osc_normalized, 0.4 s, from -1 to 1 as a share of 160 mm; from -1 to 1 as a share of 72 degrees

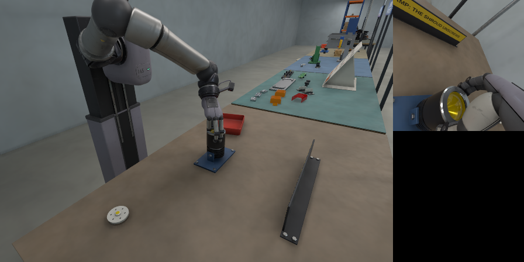R 507 -132 92, 0 0 -100, 59 -81 0, 52, tips 11 5 104, 19 70 106, 5 69 105, -9 36 47. Base. Camera 734 -655 396, -44 77 -46, 88 48 -2

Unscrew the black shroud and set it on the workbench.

[-0.001, -0.003, 0.000, -0.004, 0.003, 0.603, 0.09, 0.000, 0.000, 0.000, -0.003, 0.010, 0.001, -0.003, 0.016, 0.003, 0.000, 0.000, 0.000, 0.000, 0.000, 0.000]
